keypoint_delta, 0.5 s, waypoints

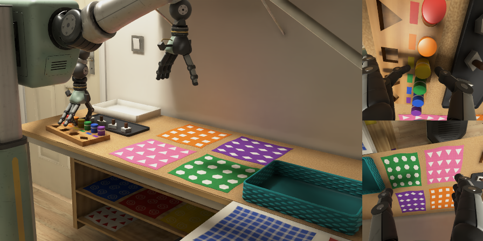R -3 263 1432, -1 100 0, -77 -1 64, 126, tips 0 -75 145, 23 74 147, 0 74 147, -23 74 147. L -439 539 1795, 0 100 0, 65 0 76, 51, tips 0 35 145, 23 -98 133, 0 -34 147, -23 -101 131. Base. Camera 1373, 1 28 96, 100 -3 0

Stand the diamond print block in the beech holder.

R500500500 L518458528489499489514500512t500492499i500497496m500511499r500500499
